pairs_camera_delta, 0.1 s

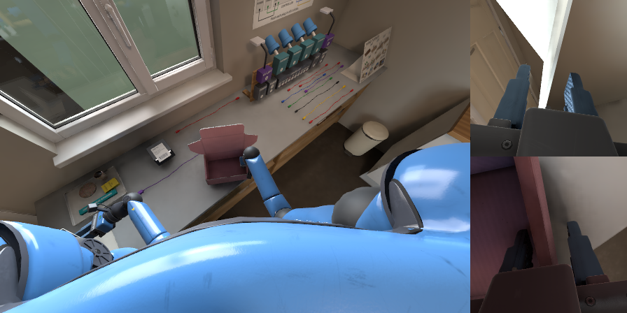R 71 50 944, -2 27 96, 99 -15 6, 40. L -607 322 605, -77 58 -28, 55 36 -76, 40. Base. Camera 886, 0 -48 -88

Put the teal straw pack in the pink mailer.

R: position x=+1 y=-9 z=-33 grip=+5 | L: position x=+29 y=-21 z=+10 rotation rx=+0.0 ry=+0.0 rz=+0.0 grip=+5 | base forward=+0 left=+0 turn_left=+0.0
